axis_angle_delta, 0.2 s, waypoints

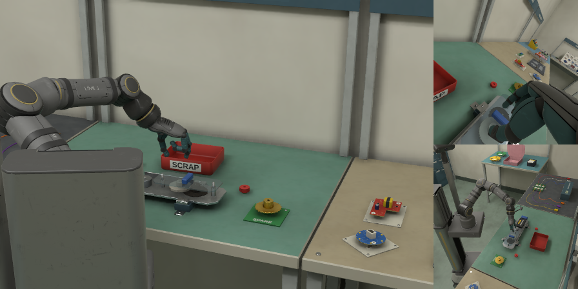R 473 -152 968, 25 -9 -96, -27 -96 1, 23, tips 13 14 104, 13 64 106, 5 36 62. Base. Camera -1179 -163 1664, 92 -5 -38, -5 -100 0

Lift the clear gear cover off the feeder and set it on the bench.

position: -2.9 -2.1 -2.0; rotation: 0.02 -0.21 -0.98 7.7; gripper: 2.3; thumb: 0.0 0.0 0.0; middle: 0.0 0.1 0.0
base: 0.0 0.0 0.0
